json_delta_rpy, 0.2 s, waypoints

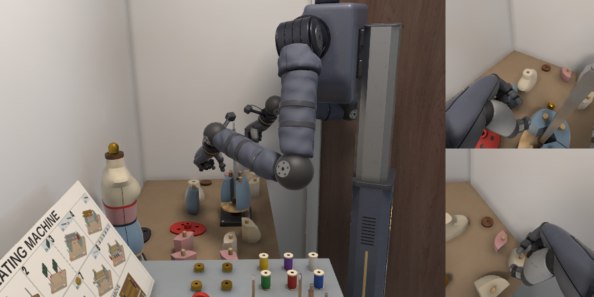R 381 -200 172, 12 17 -98, 77 -64 -2, 11, tips 15 28 124, 15 65 125, 6 44 74, -10 40 66, -22 39 59. L 384 87 192, -15 -52 -84, -97 25 3, 14, tips 15 -27 124, 15 -67 125, 6 -44 74, -10 -40 66, -22 -39 60. Base. Camera -230 1330 680, 41 -86 -29, -91 -42 -3

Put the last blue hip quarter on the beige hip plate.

{"right": {"position": {"x": -0.3, "y": -0.1, "z": 0.0}, "grip": 0.11, "thumb": {"thumb_x": 0.1, "thumb_y": -0.1, "thumb_z": 0.0}, "index": {"index_x": -0.1, "index_y": -0.2, "index_z": -0.1}, "middle": {"middle_x": -0.4, "middle_y": 0.1, "middle_z": -0.4}, "ring": {"ring_x": 0.0, "ring_y": 0.1, "ring_z": -0.1}, "little": {"little_x": 0.2, "little_y": 0.0, "little_z": -0.6}}, "left": {"position": {"x": 41.6, "y": -3.2, "z": -6.1}, "rotation": {"roll": -0.1, "pitch": -0.7, "yaw": -8.5}, "grip": 0.15, "thumb": {"thumb_x": 0.1, "thumb_y": 0.1, "thumb_z": 0.0}, "index": {"index_x": -0.1, "index_y": -0.3, "index_z": 0.0}, "middle": {"middle_x": 0.0, "middle_y": 0.0, "middle_z": -0.1}, "ring": {"ring_x": -0.1, "ring_y": -0.6, "ring_z": -0.5}, "little": {"little_x": 0.5, "little_y": 0.0, "little_z": -0.6}}}
